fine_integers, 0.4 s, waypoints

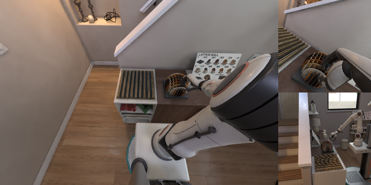R 473 -197 197, 19 4 -98, 98 -1 19, 34, tips 21 40 176, 34 95 177, 10 95 177, -14 57 94, -30 55 85. Base. Camera 11 157 811, 54 2 -84, 3 -100 0
47277,-19681,19671,21470,21345,2426,3363,2093,3982,17647,3360,9464,17737,963,9486,17714,-1427,5712,9400,-3006,5521,8471,0,0,0

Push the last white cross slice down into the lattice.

48513,-19491,26745,21698,21734,1496,4019,2098,3620,17644,3359,9715,17795,859,9738,17772,-1433,5720,9384,-2958,5516,8495,1,0,1
